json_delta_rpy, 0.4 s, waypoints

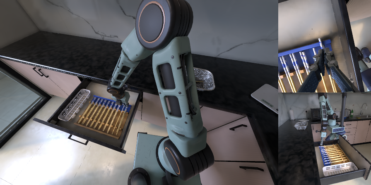R 321 292 705, 15 -8 -98, -15 -99 6, 2. Base. Camera -8 145 1349, 58 8 -81, 14 -99 0

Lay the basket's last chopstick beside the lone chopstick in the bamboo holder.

{"arm": {"position": {"x": 52.8, "y": -7.8, "z": -18.0}, "rotation": {"roll": 1.9, "pitch": -7.2, "yaw": 0.2}, "grip": 0.04}, "base": {"forward": -0.1, "left": -0.1, "turn_left": 0.0}}
